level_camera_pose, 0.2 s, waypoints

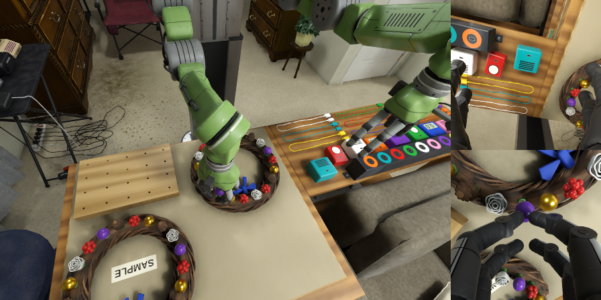R 10 506 229, 0 100 0, 89 0 -45, 4, tips 19 -9 147, 18 11 147, -18 11 147, -18 -11 147. L 407 370 325, 0 100 0, -88 0 -48, 126, tips 18 74 147, 18 -74 147, -18 -74 147, -18 74 147. Base. Camera 627, 5 81 59, 100 -6 0
R503627307500600500589500455004t500500500i500500500m500500500r500500500 L602592331500600500412500452126t500500500i500500500m500500500r500500500 B500500500

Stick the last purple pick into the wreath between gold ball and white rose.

R502628307500600500589500455000t500505500i500495500m500495500r500505500 L602593331
